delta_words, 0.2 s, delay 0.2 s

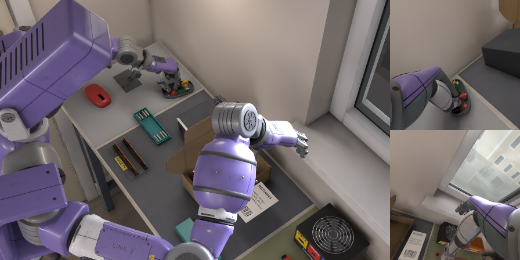R 138 1041 699, 0 100 0, 94 0 35, 96, tips 15 -12 123, 21 106 124, 4 106 125, -13 107 122. L -129 1396 1211, 14 98 -11, -93 9 -34, 0, tips 16 -36 123, 16 -56 125, 7 -45 63, -11 -43 56. Base. Camera 2200, -3 80 59, 100 4 0

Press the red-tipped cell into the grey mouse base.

R right 1 away 1 tipaway 0 L left 2 down 8 tipleft 1 open 1t504469485i506530483r500500500 B500500500
